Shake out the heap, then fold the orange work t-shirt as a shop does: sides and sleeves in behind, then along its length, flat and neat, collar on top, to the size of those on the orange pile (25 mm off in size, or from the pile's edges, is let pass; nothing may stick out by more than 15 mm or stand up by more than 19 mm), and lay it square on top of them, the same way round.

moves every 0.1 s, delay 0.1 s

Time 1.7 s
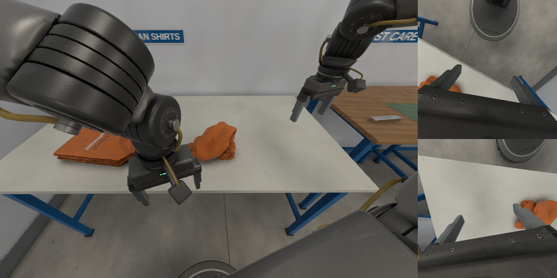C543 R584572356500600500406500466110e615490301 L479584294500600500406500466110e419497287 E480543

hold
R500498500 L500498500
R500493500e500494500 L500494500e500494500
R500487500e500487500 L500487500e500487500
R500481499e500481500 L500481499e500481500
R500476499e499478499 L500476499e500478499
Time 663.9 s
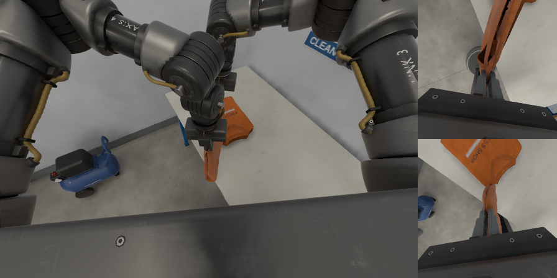C558 R511611365501600500598499482005e561521335 L500610311506600499599494488007e441520324 E495558

B500500507
B500500506
B500500505
B500500504
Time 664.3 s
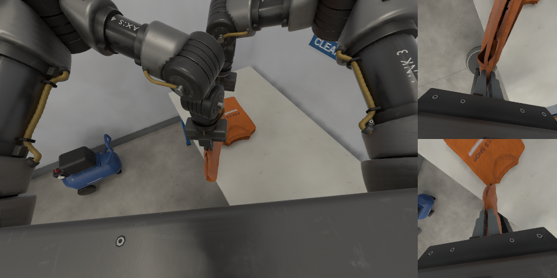C558 R511611365501600500598499482005e561521335 L500610311506600499599494488007e441520324 E495558

B500500503
hold
hold
hold
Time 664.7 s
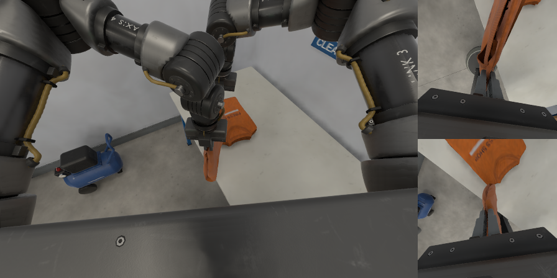C558 R511611365501600500598499482005e561521335 L500610311506600499599494488007e441520324 E495558

B502500498
B504500497
B506500495
B507500494
B509500492
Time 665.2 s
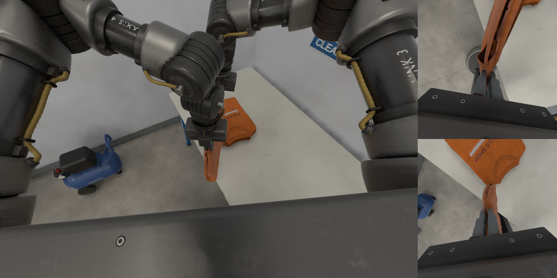C558 R511610365501600500598499482005e561521336 L500610311506600499599494488007e441520325 E495558

B511500491
B512500490
L500500500 B513500489
B514500488
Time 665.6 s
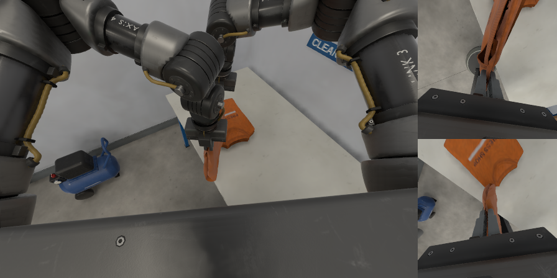C558 R511610365501600500598499482005e561521336 L500610311506600499599494488007e441520325 E495558

B515500487
B515500487
B516500486
B517500486
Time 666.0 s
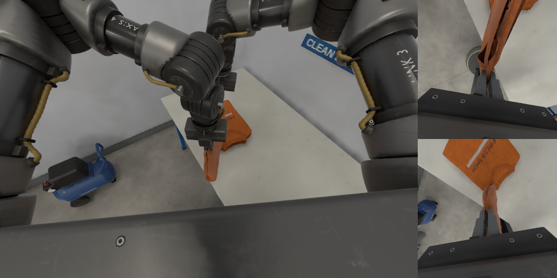C558 R511611365501600500598499482005e561521336 L500610311506600499599494488007e441520325 E495558

B518500485
B518500485
B517500485
B517500485
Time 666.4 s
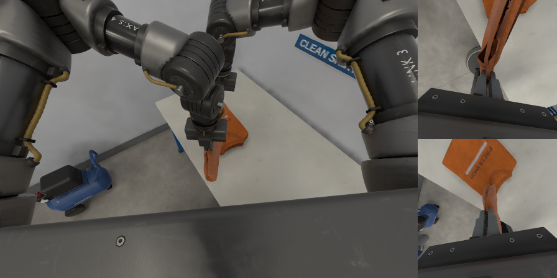C558 R511611365501600500598499482005e561521336 L500610311506600499599494488007e441520325 E495558

B517500485
B516500486
B516500487
B515500488
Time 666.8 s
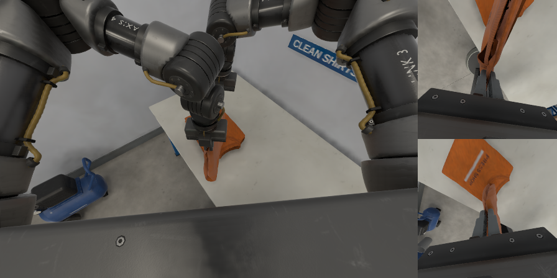C558 R511611365501600500598499482005e561521336 L500610311506600499599494488007e441520325 E495558

B514500488
B512500489
B511500490
B510500492
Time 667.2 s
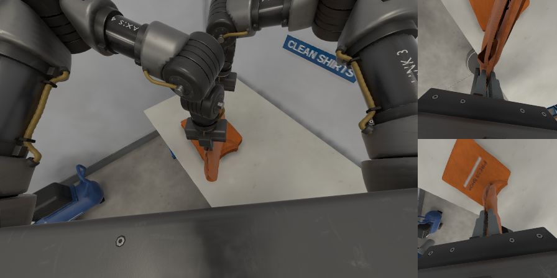C558 R511611364501600500598499482005e561521335 L500610311506600499599494488007e441520324 E495558

B509500493
B507500495
B506500496
B504500497
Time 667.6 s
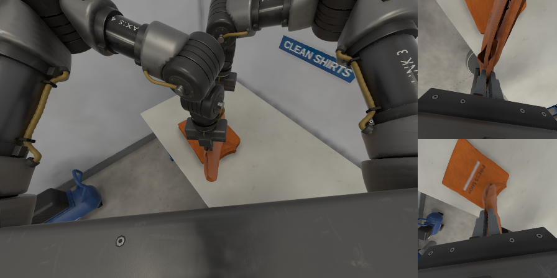C558 R511611365501600500598499482005e561521335 L500610311506600499599494488007e441520324 E495558

hold
hold
hold
hold
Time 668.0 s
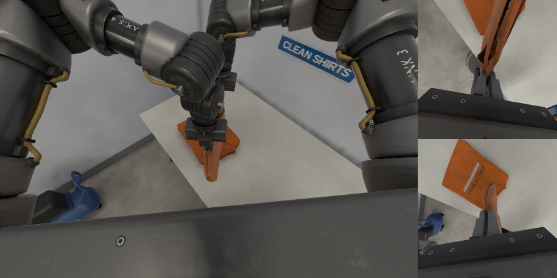C558 R511611365501600500598499482005e560521335 L500610311506600499599494488007e440520324 E495558

hold
hold
hold
hold
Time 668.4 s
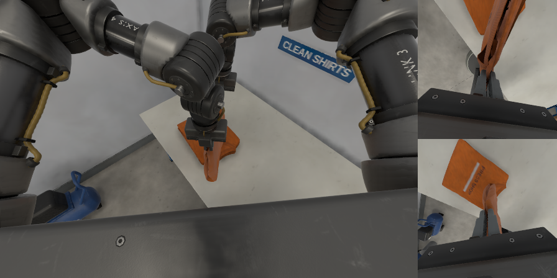C558 R511611365501600500598499482005e561521335 L500610311506600499599494488007e441520324 E495558

L500500500
R500499502500501501500 L498500503500501500500
R500500506501502502500 L496499507500502501500
R500500511501503502500 L493499512500504501500
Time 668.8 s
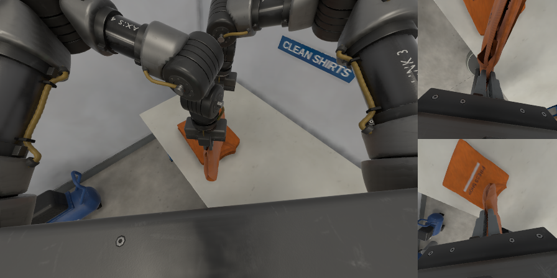C558 R511610366500600500598501481005e561521335 L500610312505600499599495487007e440520324 E495558

R500500514501504503500 L491499516501506501500
R500499517502506504500 L489500519501507502500
R500499518502507505500 L488499522501508502500
R500499519502507506500 L488499522501509502500
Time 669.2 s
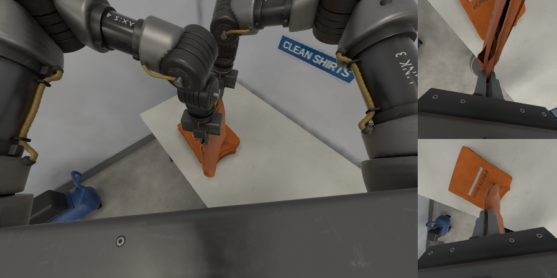C558 R511610372495600502596506473005e563523336 L496610320503600500597497478007e437520324 E495558

R500499519502506506500 L488499523501509502500
R499499519503506505500 L488499523501508502500
R499499519503507505500 L488499523501508502500
R499499518502507505500 L487499522501509502500
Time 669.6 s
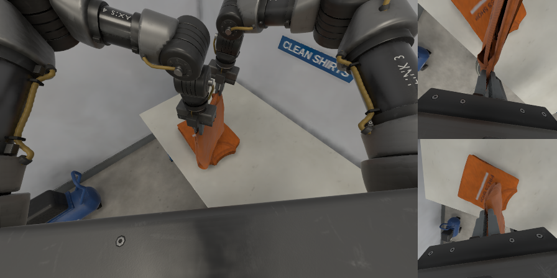C558 R510610380488599506593514465005e565525336 L491610329500600501594500466007e433519323 E495558

R499499517502507506500 L487500521501509502500
R498500517502507506500 L488500521501508502500
R499500517502507505500 L489500521501508503500
R499499517502506505500 L489499521501509503500
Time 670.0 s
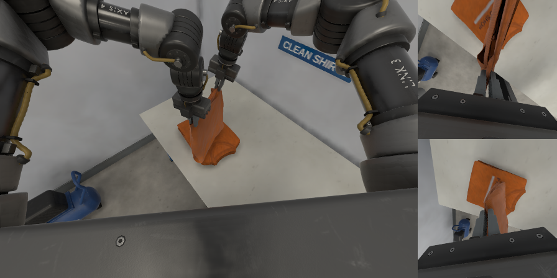C558 R510610387481598510588521457005e566528337 L486610338497600502589503455007e432519323 E495558

R498499517503506505500 L489499521501509502500
R498499516503507505500 L488499521502508503500
R498499516504506505500 L488499521503507504500e505494498
R498499515504506506500 L489499521504507504500e507493498
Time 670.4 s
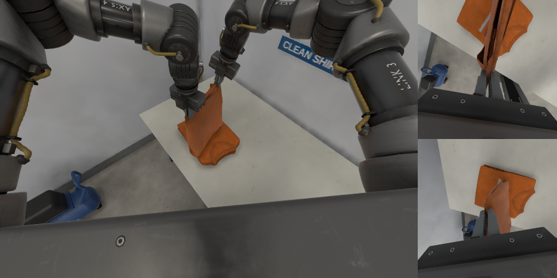C558 R509610394475596515582529451005e567531338 L481610347493600505583508445007e433517323 E495558

R498499515505505506500 L489499521505507504500
R498499514505505506500 L489500520505507505500
R498499515504505505500 L489500520504507505500
R498500514504506505500 L489499521504507505500
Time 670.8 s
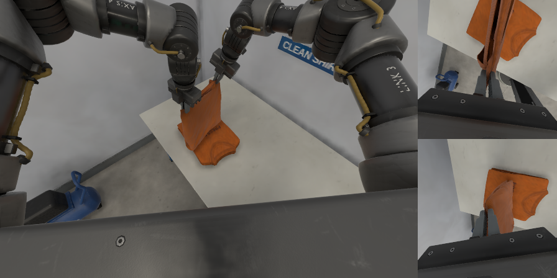C558 R508610400469592523576538447005e570534338 L476610356488599511576517438007e435516322 E495558

R497500514504506505500 L489499521505507504500
R497500514505506506500 L489499520505507504500
R497499514505505506500 L490500519504507505500
R498499514504505506500 L490499519504508505500
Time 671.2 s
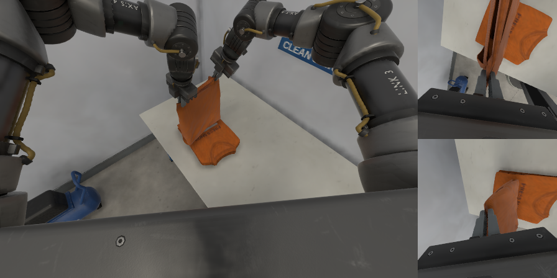C558 R507610406465588531568547444005e572537339 L472610365483597519569525432007e437516322 E495558

R498500514504505505500 L490499520504508505500
R497499514505506505500 L489499521505507504500
R496499514505506505500 L489500520505507504500
R495500514504505506500 L489500520505507504500
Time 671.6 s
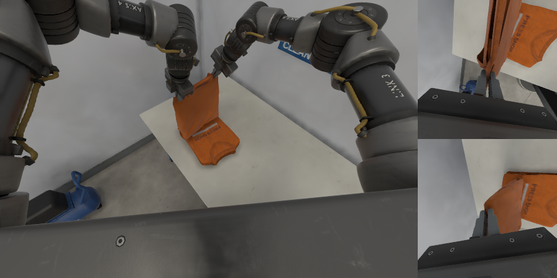C558 R506610412461584539560555442005e573540339 L468610373480594526559533427007e438516322 E495558

R495500514504505505500 L489499520505507505500
R496500515504505504500 L490499520505506505500
R496500515504504504500 L490499520506505504500
R495500514504504503500 L490500521507505503500
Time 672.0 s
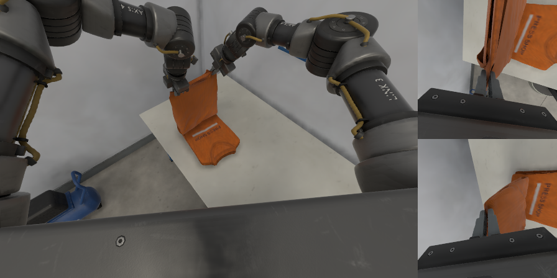C558 R504611418459579545553561441005e571544339 L463610382477591535551542425007e439518323 E495558

R495499515505504503500 L489500521508505504500e492510503
R494500515505504503500 L489500520507506504500e489515505
R494501515504504503500 L489501520507506504500e488516505
R494500515504504503500 L489500521507505504500e489512503
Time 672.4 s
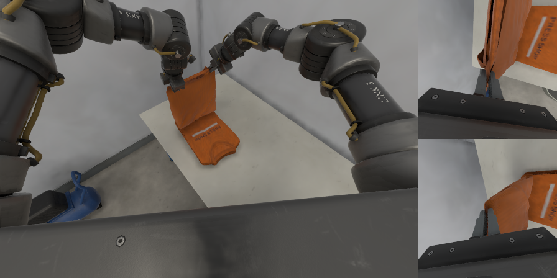C558 R502610424458575552548566442005e568547340 L459610390476586545543551426007e435522324 E495558

R495500515504504503500 L489501521507505504500e491514504
R495500515504504503500 L490500521508505504500
R494501515504504503500 L490501520508505504500
R493500515505504503500 L490500520507505503500
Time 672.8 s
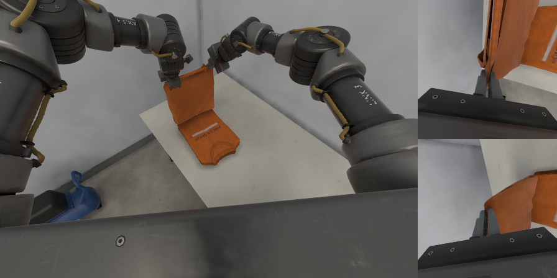C558 R500611431458571557542571443005e563550340 L455611399474579555534561429007e432527326 E495558

R493500515505504503500 L490501519507505503500e491510502
R494500514504504503500 L490500518507505503500e490512503
R494501512503504503500 L492501516506504503500e491510501
R495500509503503502500 L494500512505503502500
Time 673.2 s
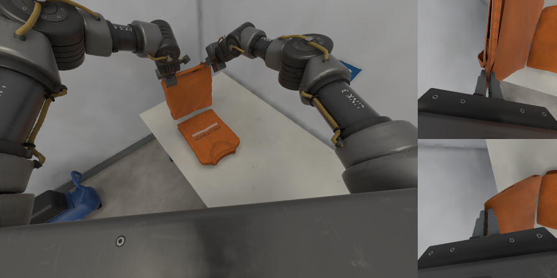C558 R497611436459566563536575445005e557554339 L451611407475573564527568432007e429531326 E495558

R497500506502502502500 L496500508503503502500
L498499503
hold
hold
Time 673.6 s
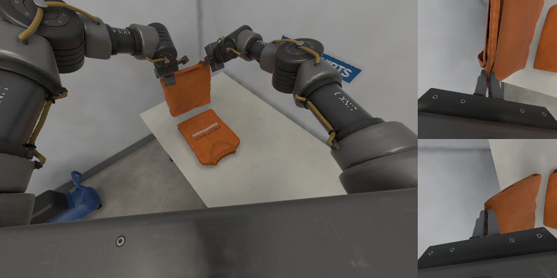C558 R496611438459564565534577446005e555555339 L450611409476571566524570433007e428532326 E495558

L500499500501500500500
hold
hold
hold
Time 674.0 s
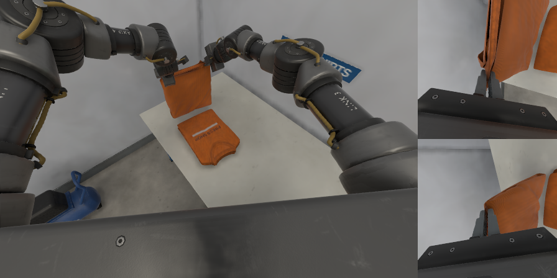C558 R496611438459564565534577446005e555555339 L450611409476571566525571434007e428532326 E495558

hold
hold
hold
hold
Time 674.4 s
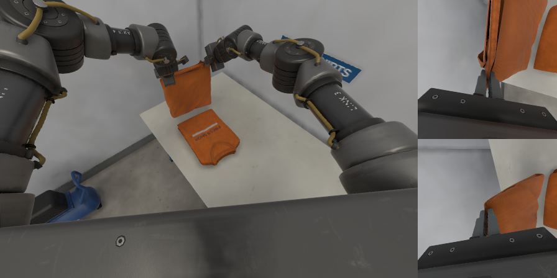C558 R496611438459564565534577446005e555555339 L450611409476571566525571434007e428532326 E495558

hold
hold
R500502500 L500501499
R500504500 L500504499
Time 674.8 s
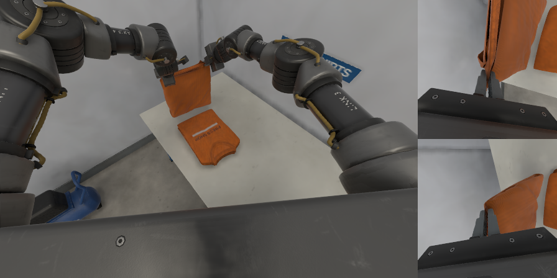C558 R496612438459564565534577446005e554555339 L450612409476571566525571434007e428532326 E495558

R500507500 L500508499
R501509500 L500510500
R501512500 L500512499
R501514500 L500513499e498513502
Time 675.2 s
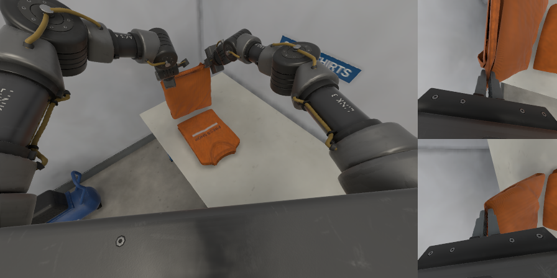C558 R496615438459564565534577446005e554558339 L450616409476571566525571434007e428534327 E495558

R500514500 L501513499e497515502
R500513500 L500514499e497514501
R500513499 L500513499501500501500e500512501
R501513498 L500514498
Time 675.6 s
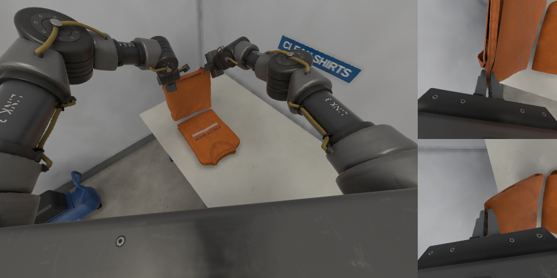C558 R496621438459564565534577446005e552562338 L450622409475571566524571434007e427540328 E495558

R502512498 L502512497
R503513497 L502512496
R503513496 L503512495
R503512494 L503513494
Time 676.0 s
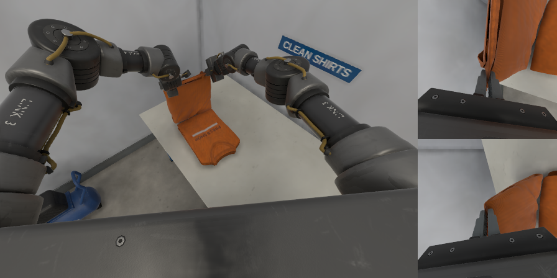C558 R497627437459564565534577446005e553565338 L451627408475570567524571434007e428544328 E495558

R504512493 L504513493
R505512493500500499500 L504512492
R505511493 L505511492
R505510493 L504510492
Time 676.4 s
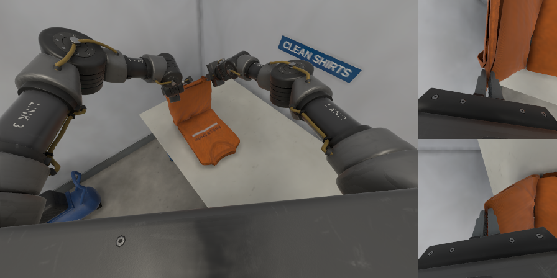C558 R499632434460565565535576446005e557567338 L452632405475570567524571434007e429547328 E495558

R505510492 L504510492
R505510491e514501500 L505509492
R506510491 L506509491
R506509491 L506509491
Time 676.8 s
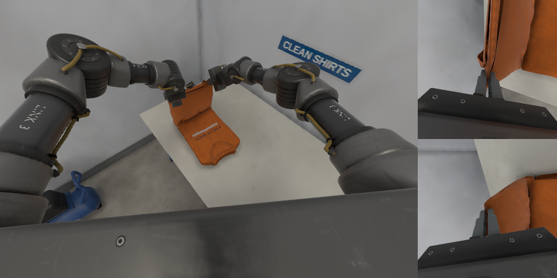C558 R501636431460565565535576446005e563568338 L454636402475570567524571434007e430549328 E495558

R507508490 L506509490
R506508490 L506509490
R506509490 L506508489
R506509490 L506509489
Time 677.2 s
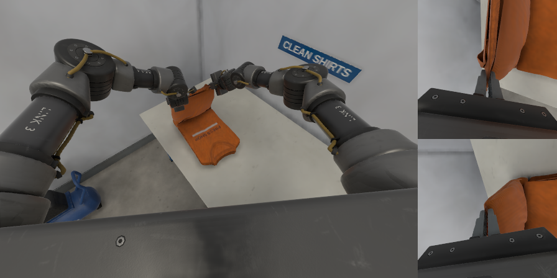C558 R503640427460565565535576446005e568570337 L457640397475570567524571434007e431552328 E495558

R507509490 L506508490
R507509490 L506509490
R506509491 L506509490
R506509491 L506509491
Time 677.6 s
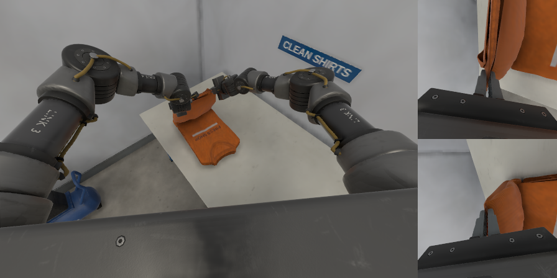C558 R506644423460565565535576446005e574572337 L459644393475570567524571434007e433555328 E495558

R505509491 L506509491
R506509491 L505509490
R506509491 L505509490
R506509490 L506509491
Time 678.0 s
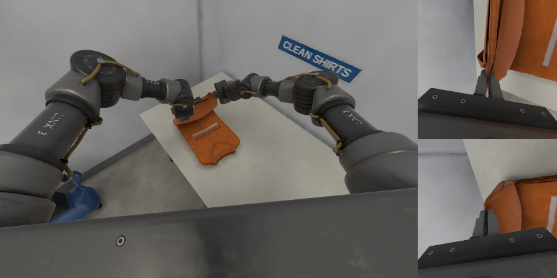C558 R508648419460565565535576446005e577574336 L462648390475570567524571434007e434557328 E495558

R506509490 L506509491
R506509491 L505509490
R506509491 L505510490
R506509491 L506510491
